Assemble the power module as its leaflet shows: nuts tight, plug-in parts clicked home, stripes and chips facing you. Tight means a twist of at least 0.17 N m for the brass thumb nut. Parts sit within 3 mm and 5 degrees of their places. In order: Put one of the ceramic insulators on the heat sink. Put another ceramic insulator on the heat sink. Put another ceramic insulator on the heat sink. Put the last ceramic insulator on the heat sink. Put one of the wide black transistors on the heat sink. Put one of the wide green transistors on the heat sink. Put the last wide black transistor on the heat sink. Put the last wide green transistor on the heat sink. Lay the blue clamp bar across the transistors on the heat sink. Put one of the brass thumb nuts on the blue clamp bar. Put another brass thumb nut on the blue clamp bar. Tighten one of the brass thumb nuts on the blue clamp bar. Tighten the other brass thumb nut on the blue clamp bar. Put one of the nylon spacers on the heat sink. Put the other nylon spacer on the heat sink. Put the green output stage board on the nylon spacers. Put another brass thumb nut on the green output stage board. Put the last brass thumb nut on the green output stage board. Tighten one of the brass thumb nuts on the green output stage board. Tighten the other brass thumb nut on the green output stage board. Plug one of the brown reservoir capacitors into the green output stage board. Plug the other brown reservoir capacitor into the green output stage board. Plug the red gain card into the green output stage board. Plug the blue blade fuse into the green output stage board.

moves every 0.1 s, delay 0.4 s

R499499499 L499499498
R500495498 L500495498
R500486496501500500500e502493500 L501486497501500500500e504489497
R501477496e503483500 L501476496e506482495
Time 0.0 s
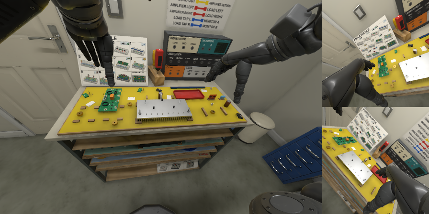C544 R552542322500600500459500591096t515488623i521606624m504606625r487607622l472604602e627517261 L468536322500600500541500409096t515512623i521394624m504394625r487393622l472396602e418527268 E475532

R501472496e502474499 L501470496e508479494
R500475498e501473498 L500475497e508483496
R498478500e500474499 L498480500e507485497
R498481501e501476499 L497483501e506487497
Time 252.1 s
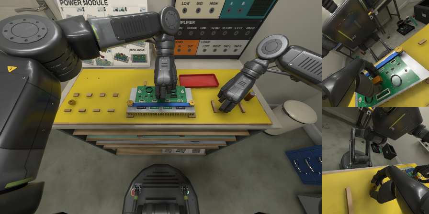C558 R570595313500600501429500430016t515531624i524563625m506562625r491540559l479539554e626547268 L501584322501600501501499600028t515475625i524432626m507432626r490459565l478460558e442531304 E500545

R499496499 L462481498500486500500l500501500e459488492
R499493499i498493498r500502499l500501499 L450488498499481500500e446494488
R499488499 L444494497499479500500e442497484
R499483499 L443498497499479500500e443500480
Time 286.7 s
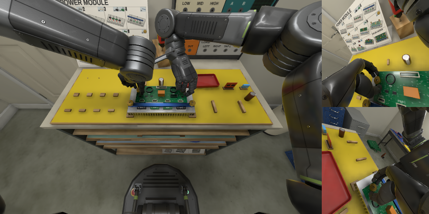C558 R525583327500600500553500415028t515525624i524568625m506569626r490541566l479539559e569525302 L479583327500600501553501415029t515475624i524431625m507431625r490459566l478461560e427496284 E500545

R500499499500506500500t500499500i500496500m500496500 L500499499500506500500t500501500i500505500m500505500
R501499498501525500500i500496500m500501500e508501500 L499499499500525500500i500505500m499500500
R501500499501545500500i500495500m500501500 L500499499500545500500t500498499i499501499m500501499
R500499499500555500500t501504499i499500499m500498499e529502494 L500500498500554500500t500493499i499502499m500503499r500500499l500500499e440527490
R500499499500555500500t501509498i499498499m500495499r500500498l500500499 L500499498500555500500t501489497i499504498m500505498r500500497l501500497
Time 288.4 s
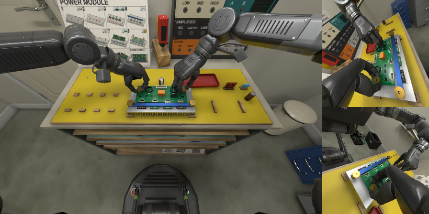C558 R525583326501600500408501461017t515529624i524562625m506562625r490540560l479540554e602523288 L479583327500600500408500461017t516469624i524438625m506437626r490459559l479460554e389529279 E500545

R500499498501530500500r500501499 L500499500500531500500r499499499
R500499498501523499500 L500499500500523501500e520501513
R500499499500521499500e468462489 L500499500500521501500
R500499499500520499500m499493497r500501499e476474493 L500499499500520501500
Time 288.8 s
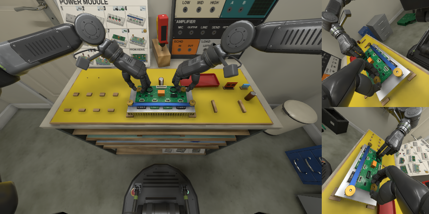C558 R524583326500600499404500527017t514530623i524562625m506563625r490541557l479541552e607512277 L478583326501600500404501528017t516469624i523438626m506437625r490458557l478459552e395540288 E500545

R500499498500521499500e484485496 L500499499500521501500
R501499498500522499500e486489498 L500499500500522501500t498493498i500504499m500506498r500499500
R500499499500524499500e489494501 L500499500500524501500t498494498i500503499m500505498
R500499499501525499500e496502506 L500499499500524501500t498493498
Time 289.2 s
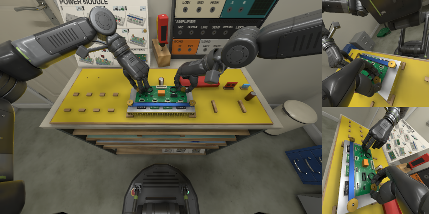C558 R525583326500600500421500562017t514530624i524561625m506563625r490542557l478541551e598495271 L478583327501600500421501562017t516469624i523438625m506437625r490457556l478458551e404542294 E500545

R500500499501525499500t503508498e501509510 L500499499500524501500t498492498i499504499m500506497
R500500499500529499500e500515516 L501499500501529501500t498494499i499502500m500505498e526495509
R500500499500542499500e495522527 L501500499501543500500i499503499e535479509
R500499499500553499500e481522534 L501499499501553500500t498492498m500506498e541462506
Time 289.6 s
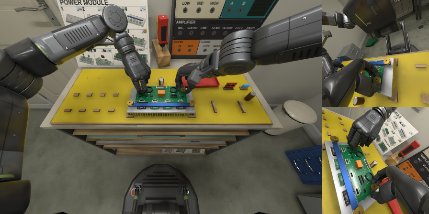C558 R525583326499600499445500584016t514531624i524562625m505563625r490543556l478541551e592490270 L478583327501600499445501584017t515469624i524438625m506437625r490457556l478458551e412542298 E500545

R500499499500558499500 L501499500500557501500t498491498i500504499e543457501
R500499499500550498500 L501499499500549501500t498490497e534468499
R499499498500528498500 L500499499500528501500
Lm500507497
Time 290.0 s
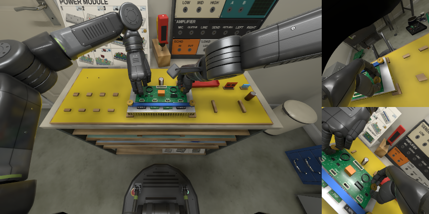C558 R524583326499600499488500599016t515531624i524562625m505563625r490543556l478541551e593496276 L478583327501600500488500599017t515470624i523438625m506437625r490457556l478458551e423538302 E500545

Lt499492498i499503499m500506498
Lt499494498i499502499m500505498
Rt500505499i499496499m500496499 Lt499496499i500501500m500503499
R500499499500498499500t500501500i500499500m500499500 L500499498500499500500t500499500i500501500m500501500
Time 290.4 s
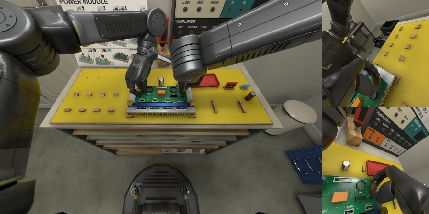C558 R524583326499600500551500586016t516531624i524562625m505563625r490543556l478541551e579497284 L479583327500600499551501586017t515469624i524439625m506437625r490457556l478458551e435525302 E500545

Rt500499500i500501500m500501500 L500499498500498500500t500501500i500499500m500499500
R500498498500497499500t500498500i500502500m500501500 L500498499500497499500t500501500i500498500m500498500
R500498499500489499500t500498500i500502500m500502500 L500498499500489499500t499501500i500497500m500498500
R500498499500468500500t500497500i500502500m500502500 L500498499501469500500t500502500i500497500m500497500e488501498
R500499499500451500500i500503500m500503499 L499499499500451500500t500503500i500497500m500497500
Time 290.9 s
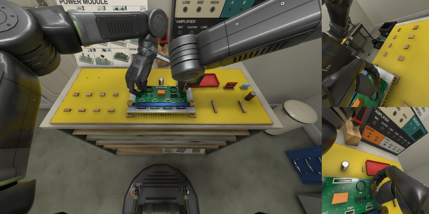C558 R524583326499600500551500586017t516531624i524562626m505563626r490543556l478541551e578497284 L478583327499600499551501586018t515470624i524438625m506436625r490457556l478458551e435525302 E500545

R501499498500445500500m500503499 L499499499500444500500i500497500r500501501l500501501e468502494
R501499499500447500500t500499500i500503500m500502500r500499502l500499501 L499499499500446500500i500497500r500500503
R501498499500453500500t500499500m501501500r500499504l500499503e538520486 L499498499500453500500r500501505l501502505
R500499499501460500500i499501499r500497505l501497504 L499498498500461499500r500503505l501501503
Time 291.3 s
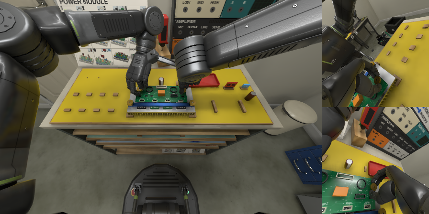C558 R524583326500600500532500595022t516528624i525565626m505566626r490543556l478541551e584498282 L479583327500600500532500595022t514472624i524435625m506434626r490457556l478458551e433526301 E500545

R500498500501463501500t499499500i499500500r500499506l501499505 L499499498500463499500r500502505l501501506e465508487
R500498500500464501500e522533502 L499499499500464499500r500501504
R500499500500464500500r500501503l500500503e521548509 L499499499500464499500l500501504e468506484
R501500500500463500500t500499500r500500502e515556513 L499498499500463500500r500500502l500500502
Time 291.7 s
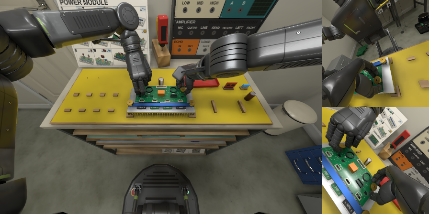C558 R524583326501600499459501591027t516527624i525569626m506569625r490542558l478541552e603506277 L478583327499600500459500591028t514474624i524432625m506432626r490457559l478460553e418526298 E500545

R501500500500459500500r500500502l500500502e506558517 L500499498500460500500
R501500499500455500500e495555521 L500499498501455500500r500500501
R501499499500453500500 L500498499501454499500
R500499499500454500500 L500499498500455499500e488471476
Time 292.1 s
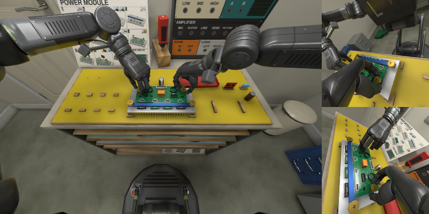C558 R524583326501600500419501558028t515526624i524569626m506569625r490541564l479539557e612519277 L478583327500600500418500558028t514474624i524431625m506432626r490460564l479461559e405528292 E500545

R499499500500456500500 L500499499500457499500
R500499500500463500500 L500498499500463499500e510457482
R500499500500472500500 L501498499500472499500
R500499499500477500500 L501498498500477500500
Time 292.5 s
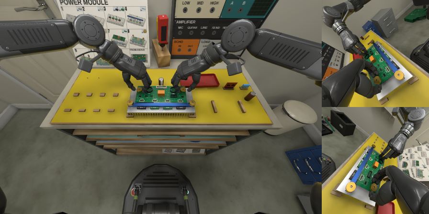C558 R525583326501600500400501500029t515525624i524569626m506569625r490541566l479539559e611540285 L478583327500600500400500499028t514474624i524431625m506432625r490460566l478461560e394522282 E500545

R500500499500478500500 L501499498500478501500
R500499499500478500500e481498511 L500499499500478501500e536461489
R500498499501478500500e481493510 L500499499500477500500e528474493
R500499500501477499500 L500499499500476500500e516489498
